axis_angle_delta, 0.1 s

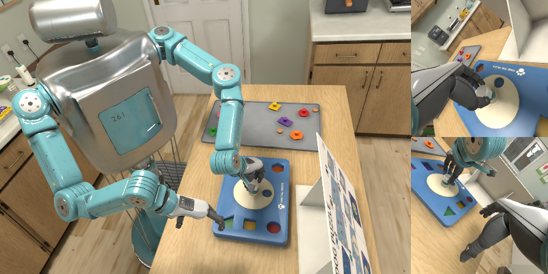R 542 -74 162, 0 0 -100, 70 71 0, 96, tips 15 -12 123, 21 106 124, 4 106 125. L 519 174 87, 0 0 -100, 13 -99 0, 29, tips 15 -24 124, 24 -68 125, 6 -69 125. Base. Camera 931 -263 883, -60 41 -68, 66 74 -14

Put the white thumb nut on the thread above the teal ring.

right position: 0.0 0.0 0.0; thumb: 0.0 0.0 0.0
left position: 0.1 0.1 -0.1; rotation: 0.00 0.00 -1.00 11.5; gripper: 1.4; thumb: 0.3 -3.0 -1.1; index: -0.2 1.6 -0.5; middle: 0.0 1.4 -0.5
base: 0.0 0.0 0.0
